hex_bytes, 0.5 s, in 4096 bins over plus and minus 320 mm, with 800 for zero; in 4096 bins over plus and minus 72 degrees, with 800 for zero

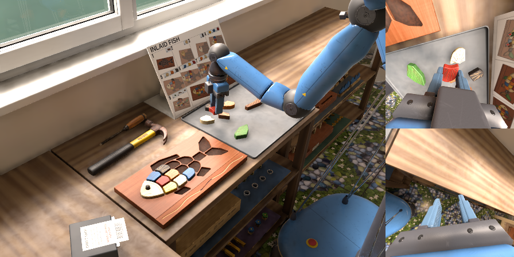R 667 676 1548, -19 88 44, 16 -42 89, 42. L 100 800 1229, 1 100 0, -39 0 92, 33. Base. Camera 876, 1 59 81, 100 -1 0

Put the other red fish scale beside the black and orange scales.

8008008008008008008E6AD95ED8008038026F3B53800800800
